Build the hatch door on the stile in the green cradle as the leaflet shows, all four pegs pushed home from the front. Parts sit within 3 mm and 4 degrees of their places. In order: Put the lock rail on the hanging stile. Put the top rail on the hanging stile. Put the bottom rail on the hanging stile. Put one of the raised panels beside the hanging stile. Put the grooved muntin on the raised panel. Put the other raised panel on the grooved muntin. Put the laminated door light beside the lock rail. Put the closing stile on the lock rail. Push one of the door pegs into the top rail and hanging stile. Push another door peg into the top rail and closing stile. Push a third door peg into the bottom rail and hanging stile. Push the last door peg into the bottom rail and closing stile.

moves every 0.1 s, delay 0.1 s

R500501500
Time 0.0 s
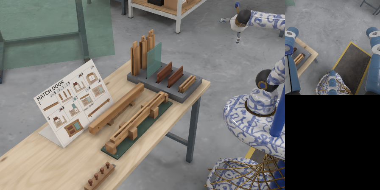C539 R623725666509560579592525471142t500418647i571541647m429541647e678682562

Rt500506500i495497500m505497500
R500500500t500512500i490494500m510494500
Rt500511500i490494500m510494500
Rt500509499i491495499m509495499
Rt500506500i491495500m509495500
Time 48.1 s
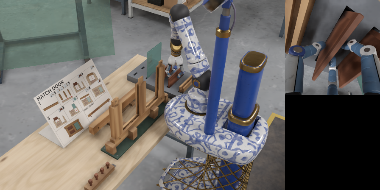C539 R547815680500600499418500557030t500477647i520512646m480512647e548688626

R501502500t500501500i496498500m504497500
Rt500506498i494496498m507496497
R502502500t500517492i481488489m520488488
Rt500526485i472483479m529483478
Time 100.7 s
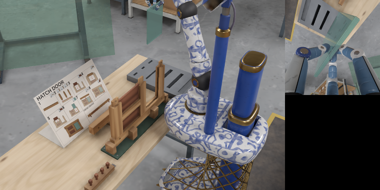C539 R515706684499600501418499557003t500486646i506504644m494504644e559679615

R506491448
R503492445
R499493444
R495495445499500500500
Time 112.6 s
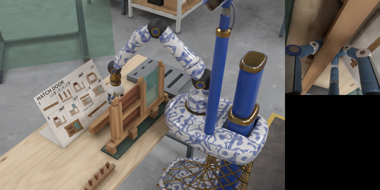C539 R463822618501600499418501557021t500469646i506511640m494511640e521697609

R501481499t500530486i492482492m507482492
R501466499t500529487i487485489m514484488
R501455499t500528488i487485490m513485489
R502446499t500527488i489486490m512485489
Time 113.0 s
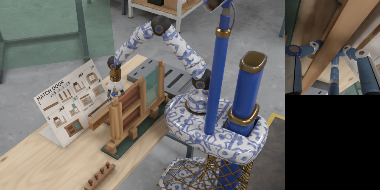C539 R463809618500600499418500557021t500470646i506511640m494511641e528691607

R502444499t500526489i490486491m511486490
R502444499t500525490i491486492m510486491
R501445498t500524490i492487492
R501445498i492487493m509487492
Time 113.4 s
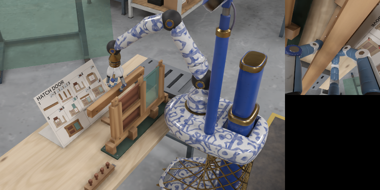C539 R463786618500600500418500557021t500469646i506511640m494511641e539684604

R502445499t500523490
R503445498t500523491i493488494m508487493
R505445496
R510447491
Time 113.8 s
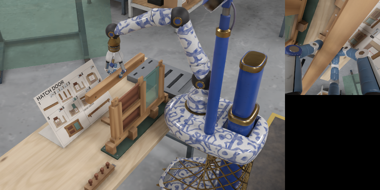C539 R464763618500600500418500557022t500469647i506512641m494511641e547680600

R517451485t500522491
R525458477499500499500
R531467471t500521492i494488495m507488494
R536478467499500498500
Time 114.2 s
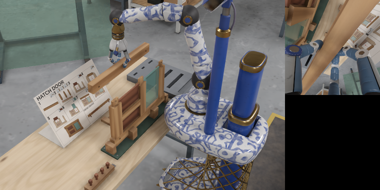C539 R473745609500600499418501557022t500469647i506512641m494511641e558675595

R539487464
R538494465498500499500t500520492i495489494m506488494
R535498468498500499500i495489495
R526500476t500520493i496490495m505489495
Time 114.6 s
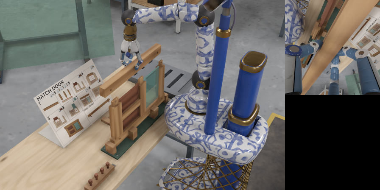C539 R488742596501600498418502557022t500469647i506511641m494511641e574673588

R516500484499500498500
R508500492
hold
Rt500519493i497490496m504489495
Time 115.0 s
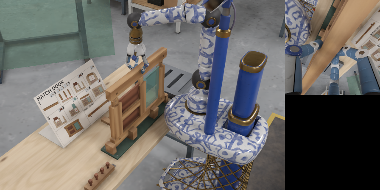C539 R492743592503600497418504557022t500469647i506511641m494511641e577673587

Rm504490496
R502500499t500518493i498491497m503490496
R502504499
R501509500500500499500
R501510500
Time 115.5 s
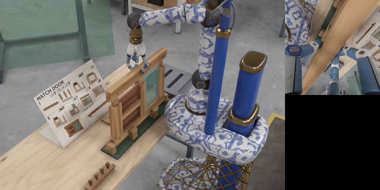C539 R492744592503600497418504557022t500469647i507511641m493511641e576673587

R501509499
R502510499
R502513499
R501513499
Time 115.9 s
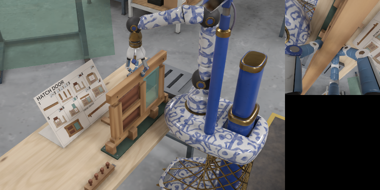C539 R492749592504600497418505557022t500469647i507511641m493511641e575673587

R501512499
R502510499
R502507499
R502503499
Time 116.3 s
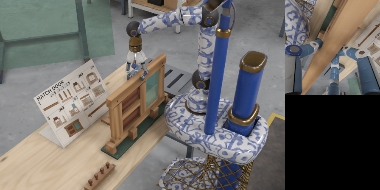C539 R492754592504600497418505557022t500469647i507511641m493511641e574673588

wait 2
R501500499t500514495i497494497m504494497
Rt500505499i499498499m501497499
Rt500499500i501500500m499500500
Rt500499500i501500500m499500500
Rt500499499i502501500m498501500
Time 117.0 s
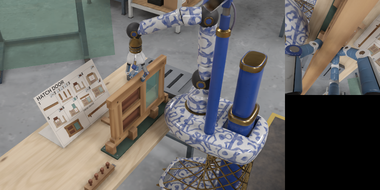C539 R492755592504600497418505557026t500466647i508513641m492512641e574673588

Rt500498499i502501500m498501500
Rt500495500i509503502m491503502
Rt500492500i518506504m481506504
Rt500495500i519505504m481505504
Rt500499500i515504503m485504503
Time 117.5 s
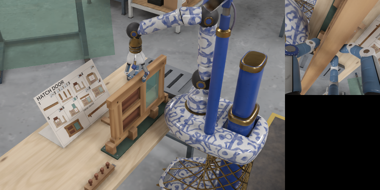C539 R492755592504600497418505557049t500459647i523517645m477517645e574673588

Rt500503500
Ri504501501m496501501
Ri503500501
Rm498500501
Rm499500500
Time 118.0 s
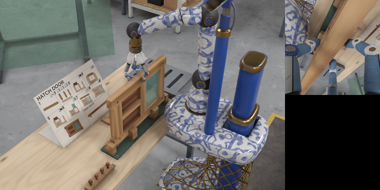C539 R492755592504600497418505557058t500462647i532518647m468519647e574673588

Rm499500500
hold
R502499499t500498500i502501500m497501500
R502493499i503502500
R502485499500500501500
R505476497500500504500
R509471494500500507500
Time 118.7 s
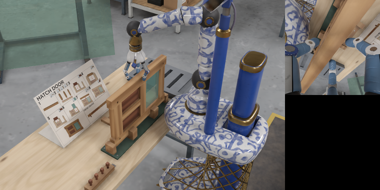C539 R492750592503600497418504557063t500461647i534520647m466520647e577673587

R514476491500500511500
R516486489500500514500
R517491489500500514500
R515492490500500513500e520505490
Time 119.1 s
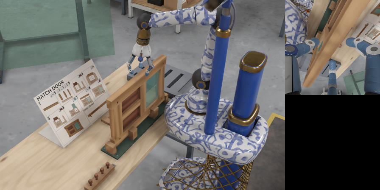C539 R497742588486599497419490557063t500460647i535520647m466520647e595675581

R511494493500499510500
R507497495501500506500
R504499498500500502500
R502500499
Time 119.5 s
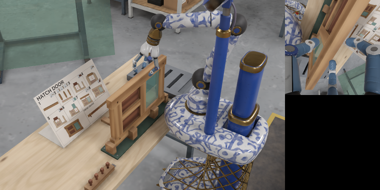C539 R500740586473596498420479557063t500460647i535520647m466520647e603678577

hold
hold
hold
B498502500
B496505500
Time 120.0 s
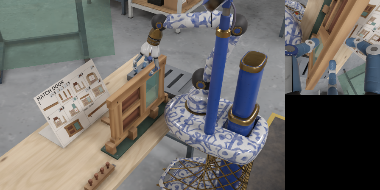C539 R500739586474596497420480557063t500460647i535520647m466520647e603678577

B494508500
B491511500
B489513500
B487516500
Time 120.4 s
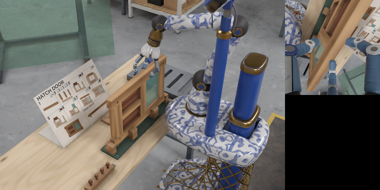C539 R501740581474596497420480557063t500460647i535520647m466520647e604678571

B486518500
B484520500
B482523500
B479525499
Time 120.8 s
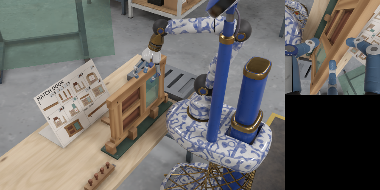C539 R502739571474596497420480557063t500460647i535520647m466520647e605678560

B478527499
B477529500
B476531500
B474532500
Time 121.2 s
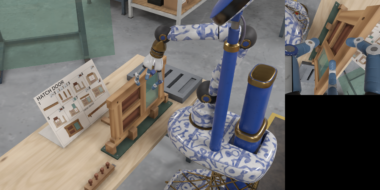C539 R503740556474596497420480557063t500460647i535520647m466520647e606678545

B473533500
B472534500
B471536500
B470537500
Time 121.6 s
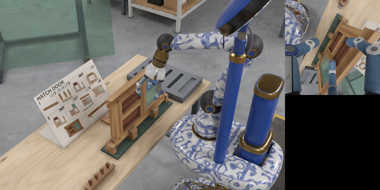C539 R505740538474596497420480557063t500460647i535520647m466520647e608678526

B470537499
B470537499
B467537502
B465539498
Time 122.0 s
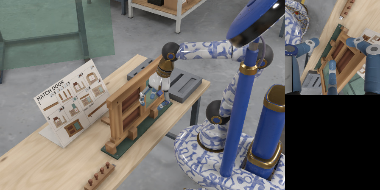C539 R509738517473596497420479557063t500460647i535520647m466520647e608677507

B468538499
B471536500
B471536499
B472536500
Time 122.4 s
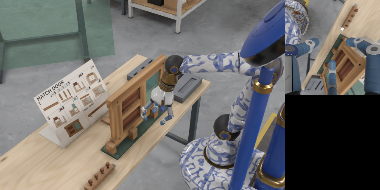C539 R510739496474596497420480557063t500460647i535520647m466520647e608676487

B474535500
B474534500
B475533500
B476531500
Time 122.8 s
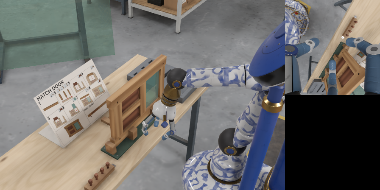C539 R511739478474596497420480557063t500460647i535520647m466520647e609676468

B477529500
B478527500
B480525500
B481523499
